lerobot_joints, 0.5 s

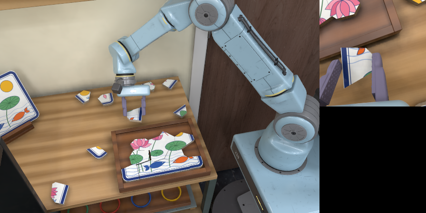R joints 38 41 6 94 12 80 23, 535 -192 915, 10 62 -78, 99 -15 1, 48. Torso joints 470. Base. Camera 568 486 1648, -14 -67 -73, -98 21 -1
{"j1.pos": 38.1, "j2.pos": 40.8, "j3.pos": 5.8, "j4.pos": 93.8, "j5.pos": 11.6, "j6.pos": 79.7, "j7.pos": 22.9, "grip.pos": 67, "t1.pos": 469.7, "forward.pos": 0.0, "left.pos": 0.0, "turn_left.pos": 0.0}

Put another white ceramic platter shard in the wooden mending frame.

{"j1.pos": 35.9, "j2.pos": 29.5, "j3.pos": 8.3, "j4.pos": 116.7, "j5.pos": 16.0, "j6.pos": 70.0, "j7.pos": 17.7, "grip.pos": 60, "t1.pos": 469.7, "forward.pos": 0.0, "left.pos": 0.2, "turn_left.pos": 0.0}
